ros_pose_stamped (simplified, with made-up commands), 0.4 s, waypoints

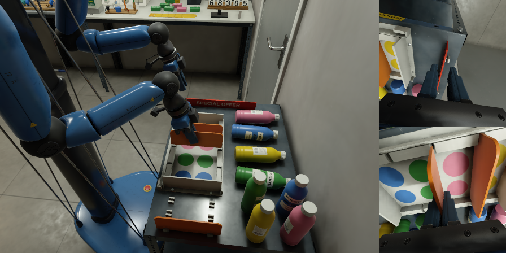R 384 -28 937, 34 -1 -94, 0 100 -1, 8. L 313 226 970, 34 0 -94, 0 100 0, 22. Base. Camera 442 -555 1517, -9 71 -70, 99 12 -2
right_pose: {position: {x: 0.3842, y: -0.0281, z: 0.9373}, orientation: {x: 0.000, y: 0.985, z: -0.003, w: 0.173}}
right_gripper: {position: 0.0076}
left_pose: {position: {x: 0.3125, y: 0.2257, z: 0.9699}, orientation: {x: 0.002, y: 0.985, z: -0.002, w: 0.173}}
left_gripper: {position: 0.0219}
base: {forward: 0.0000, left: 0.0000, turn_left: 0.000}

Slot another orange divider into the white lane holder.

right_pose: {position: {x: 0.3836, y: -0.0284, z: 0.9291}, orientation: {x: 0.000, y: 0.985, z: -0.001, w: 0.174}}
right_gripper: {position: 0.0000}
left_pose: {position: {x: 0.3123, y: 0.2253, z: 0.9701}, orientation: {x: 0.002, y: 0.985, z: -0.002, w: 0.174}}
base: {forward: 0.0001, left: 0.0000, turn_left: 0.000}
